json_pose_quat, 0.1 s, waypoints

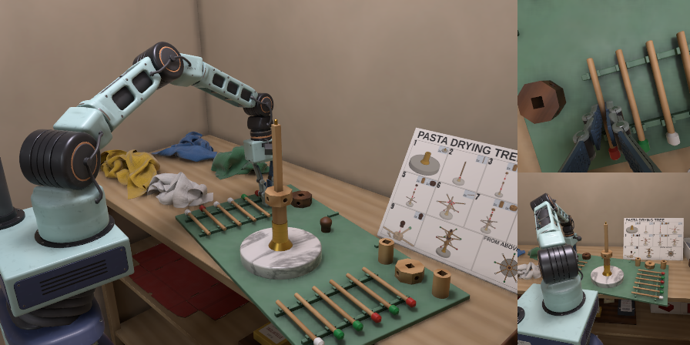R 628 198 36, -2 -13 -99, -99 11 0, 8. Base. Camera -174 -966 700, 51 77 -38, 82 -57 -5
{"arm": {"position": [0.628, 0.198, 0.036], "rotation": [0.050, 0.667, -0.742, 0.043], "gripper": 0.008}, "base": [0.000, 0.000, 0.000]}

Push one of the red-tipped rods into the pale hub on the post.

{"arm": {"position": [0.618, 0.190, 0.072], "rotation": [0.053, 0.667, -0.741, 0.051], "gripper": 0.000}}
